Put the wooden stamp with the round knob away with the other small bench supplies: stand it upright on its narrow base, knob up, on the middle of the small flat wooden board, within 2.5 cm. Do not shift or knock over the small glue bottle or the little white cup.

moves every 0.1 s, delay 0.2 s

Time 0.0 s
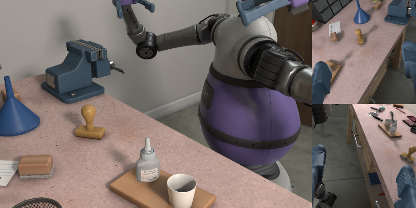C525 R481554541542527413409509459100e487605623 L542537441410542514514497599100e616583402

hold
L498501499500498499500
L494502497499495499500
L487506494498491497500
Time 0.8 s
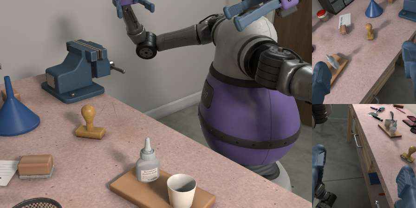C525 R481554541542527413409509459100e487605623 L533541438413548495494500600100e614576401

L466519496500487495500
L467518497500489495500
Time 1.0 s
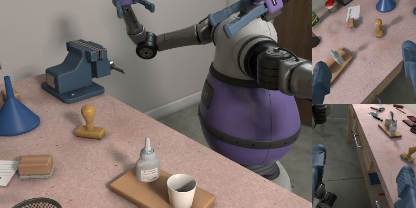C525 R481554541542527413409509459100e487605623 L526546436416552484481500598100e611571400

L466519499501490496500
L464520501502491496500
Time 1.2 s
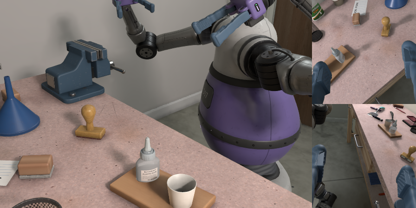C525 R481554540542527413409509459100e487605623 L518550435420556477473501596100e610563401

L462521502503492496493
L459521502503492495500
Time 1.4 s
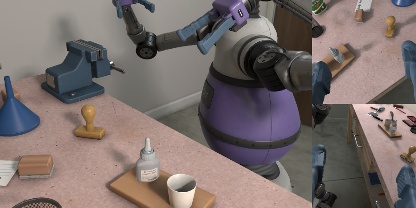C525 R481554541542527413409509459100e487605623 L511554436424558472466501594100e609553404

L456522503504493494486
L453524506505494494500
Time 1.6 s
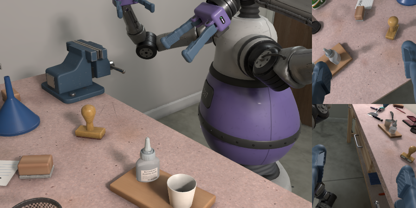C525 R481554540542527413409509459100e487605623 L502559436428562468460501592093e605541408

L453524507506494494494
L453524508507495492500
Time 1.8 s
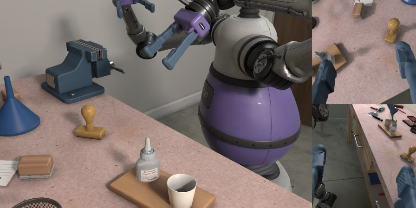C525 R481554541542527413409509459100e487605623 L491564437433567467455500589086e596530413

L452524509508497491493e442485511
L453525509509498490500e438504499
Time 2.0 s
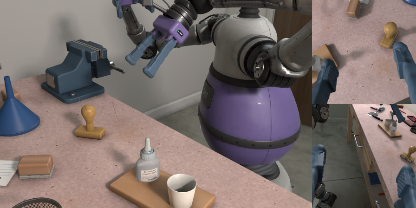C525 R481554541542527413409509459100e487605623 L481570439439573468451498587080e584523417

L457526508510499487500e440513497
L465525505510500486500e448517498
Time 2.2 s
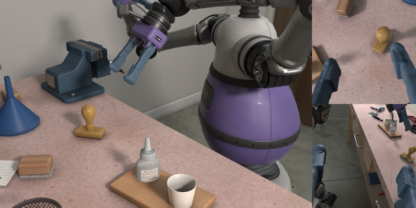C525 R481554541541527413409509459100e487605623 L471575441446579471450497586073e570523418

L474523504510501486500e459516501
L484519502508502488500
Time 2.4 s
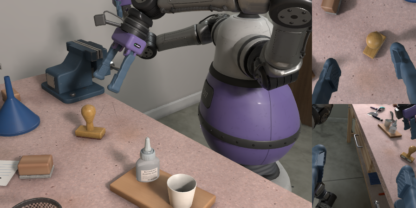C525 R481554540541527413409509459100e487605623 L463581443455587477449496586073e558527417

L491513501505502491500
L497507500503501495500
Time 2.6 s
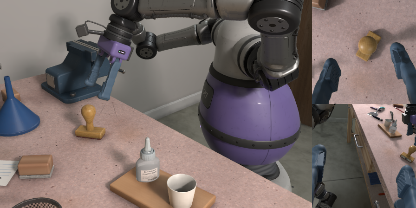C525 R481554541542527413409509459100e487605623 L459586443464592484449496586073e551529418

hold
L500500500
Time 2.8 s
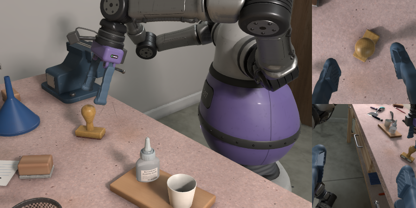C525 R481554541542527413409509459100e487605623 L458588443468594486450496586073e549530419

hold
hold
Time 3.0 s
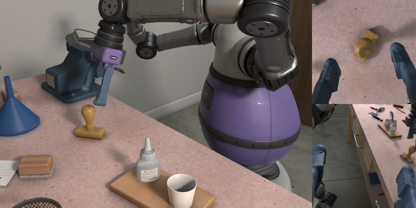C525 R481554541542527413409509459100e487605623 L458588443468594486450495586073e549530419

L498504499
L496511498
L493520497e491511495
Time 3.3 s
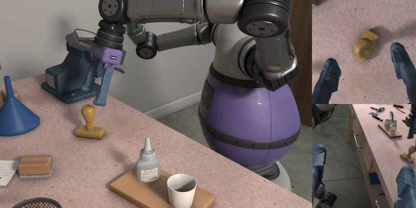C525 R481554541542527413409509459100e487605623 L458588443468594486450495586073e548530419

L491528496e487518492
L491527496e488515495
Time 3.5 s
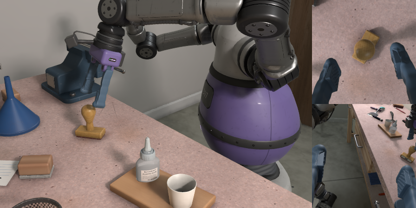C525 R481554541542527413409509459100e487605623 L457591443468594486450496586073e546532418

L493520497e492508498
L496510499499500500500e495504500
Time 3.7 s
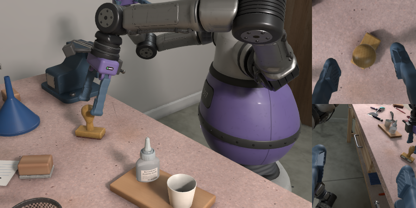C525 R481554540542527413409509459100e487605623 L454598442469594486450496586073e544536417

Le498502500
hold
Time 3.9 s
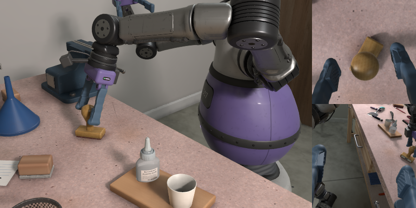C525 R481554541542527413409509459100e487605623 L453601441468594486450496586073e543537417

L500500499500500500460
L500500500500500500460
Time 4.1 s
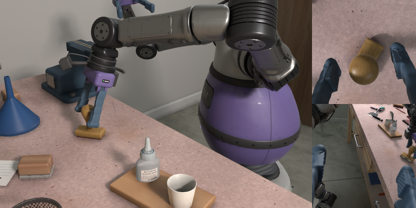C525 R481554541542527413409509459100e487605623 L453601441469594486450496586073e542537417

L500500500500500500460
L500500500500500500460
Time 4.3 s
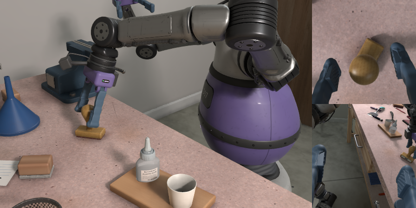C525 R481554541542527413409509459100e487605623 L453601441469594486450496586063e542537417

L500500500500500500468
hold
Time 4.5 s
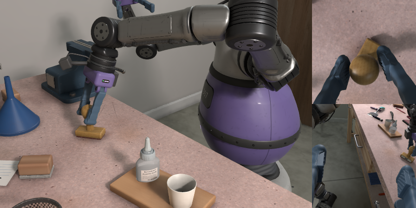C525 R481554541542527413409509459100e487605623 L453601441469594486450496586029e542537417

hold
hold
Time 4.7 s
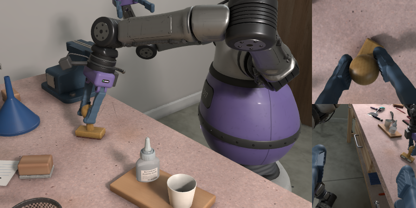C525 R481554541542527413409509459100e487605623 L453601441469594486450496586028e542537417

L502492497
L505484493500499500500
L511475484500493500500
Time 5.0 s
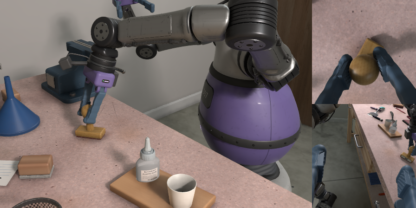C525 R481554541542527413409509459100e487605623 L453601441469594486450497586028e543537417

L517469475500487500500
L520469471500484500500
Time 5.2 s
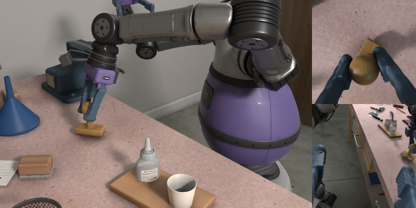C525 R481554541542527413409509459100e487605623 L455597439469594485448496585028e546535416

L521472469500482500500
L520475470500481500500
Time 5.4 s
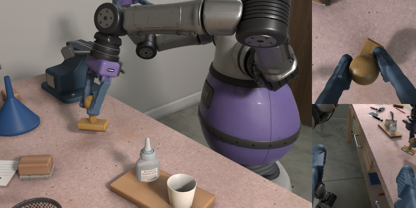C525 R481554541542527413409509459100e487605623 L459589433470594482439496579028e551534414

L520477471500481499500
L520479473499482499500e513498497
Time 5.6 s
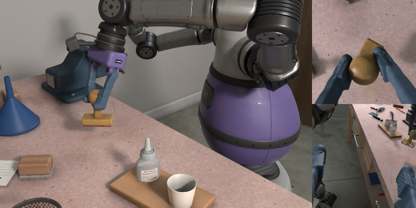C525 R481554541542527413409509459100e487605623 L463584426473594478429495570028e556532414

L520480474499482499500
L520480473500481500500
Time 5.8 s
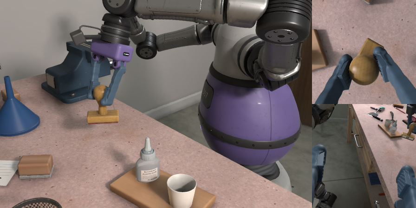C525 R481554541542527413409509459100e487605623 L468579420476594475419496559028e559532413

L521481473500481500500
L524483472499481500500
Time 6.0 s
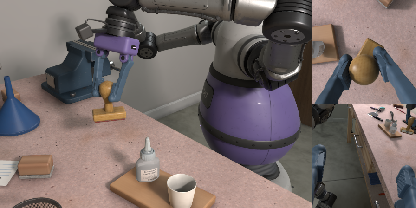C525 R481554540542527413409509459100e487605623 L472574414480594472412496547028e561531412

L526485470499481499500
L528488467500482499500
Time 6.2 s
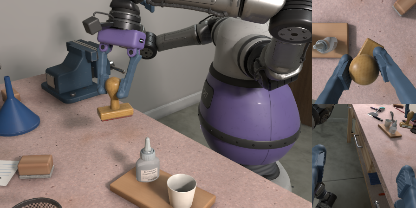C525 R481554541542527413409509459100e487605623 L477570408484594469406496534028e565531412

L530493465500482500500e517508491
L531502462499485500500e519514487
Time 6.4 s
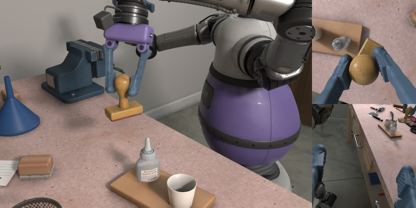C525 R481554541542527413409509459100e487605623 L483567401489594467402496520028e568531411

L531512462499489499500e521519485
L524525472500494499500
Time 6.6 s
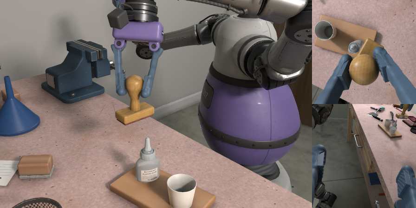C525 R481554541542527413409509459100e487605623 L490566393493594466400495507028e572534408

L515534483
L507531492
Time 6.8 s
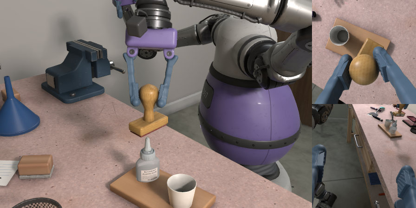C525 R481554541542527413409509459100e487605623 L496570385496594466400496500028e577539405

L502522499
L500511501
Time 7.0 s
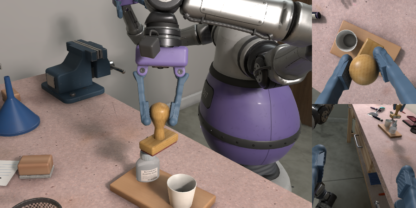C525 R481554540542527413409509459100e487605623 L499578382497594466400496499028e579544402

hold
hold
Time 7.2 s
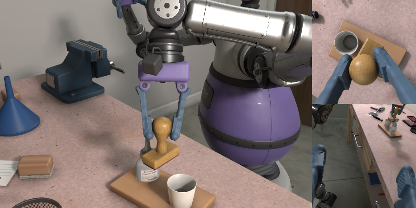C525 R481554540542527413409509459100e487605623 L499582382497594466400496499028e580545401

hold
L500506501
L500511502
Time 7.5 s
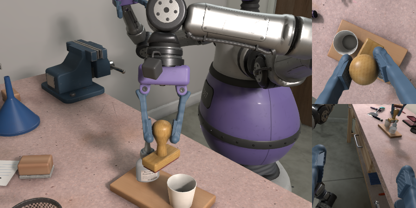C525 R481554540542527413409509459100e487605623 L499582382497594466400496499028e580545401

L500515501
L500516500500499500500
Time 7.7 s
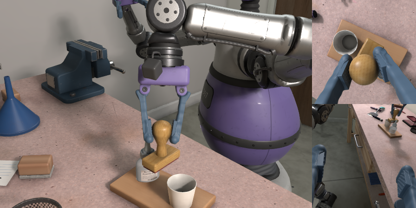C525 R481554541542527413409509459100e487605623 L499584382497594466400496500028e580546401

L500517500
L500517500
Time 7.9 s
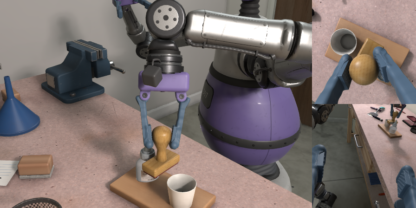C525 R481554541542527413409509459100e487605623 L499587383497594466400496499028e580548400

L500517500
L500515500
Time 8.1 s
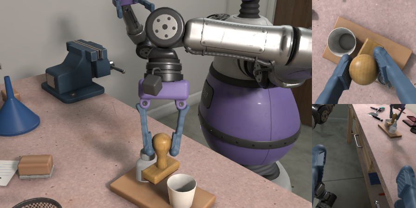C525 R481554541542527413409509459100e487605623 L499591383497594466400496499028e580550399

L500512500
L500508500e501508497
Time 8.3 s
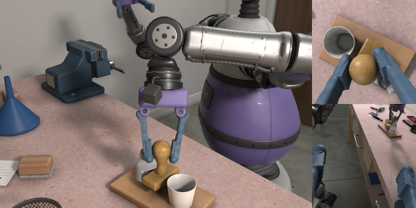C525 R481554541542527413409509459100e487605623 L499594383497594466400497499028e580551399

L500504500
hold
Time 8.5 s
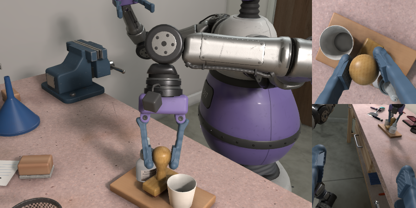C525 R481554541542527413409509459100e487605623 L499597383497594466400496499028e580553398

hold
L500501500500500500525
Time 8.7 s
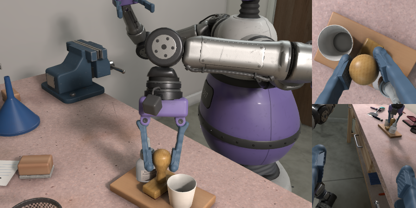C525 R481554541542527413409509459100e487605623 L499597383497594466400497499028e580553398

hold
hold
hold
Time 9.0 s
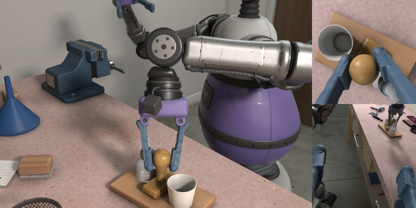C525 R481554541542527413409509459100e487605623 L499597383497594465400497499028e580553398

hold
hold
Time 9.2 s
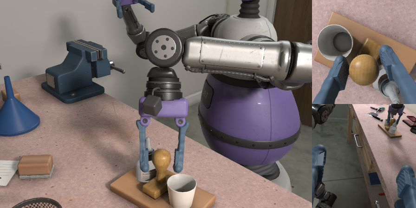C525 R481554541542527413409509459100e487605623 L499598383497594466400497499053e580553398

L500496501
L500490502
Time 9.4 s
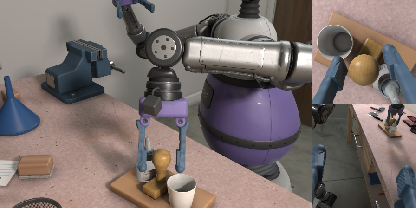C525 R481554541542527413409509459100e487605623 L499598383497594465400497499053e580553398

L500480504
L501468506
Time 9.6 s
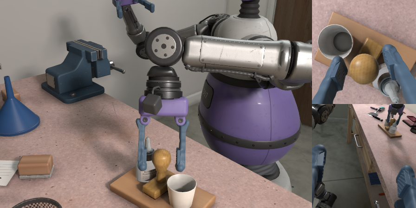C525 R481554540542527413409509459100e487605623 L499596383497594466400496499053e580552398

L501461509
L501460511
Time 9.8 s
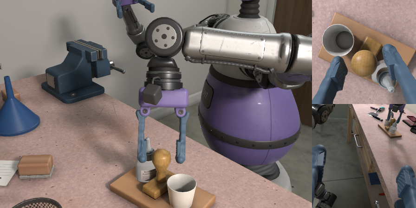C525 R481554540542527413409509459100e487605623 L499589384497594466400496499053e580548400

L501466510
L501477507
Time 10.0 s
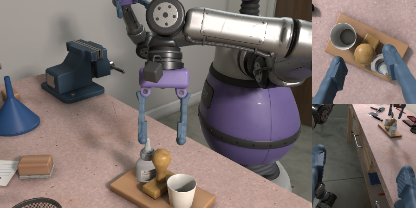C525 R481554541542527413409509459100e487605623 L499580387497594465400496499053e580543402

L500488503
L500495501
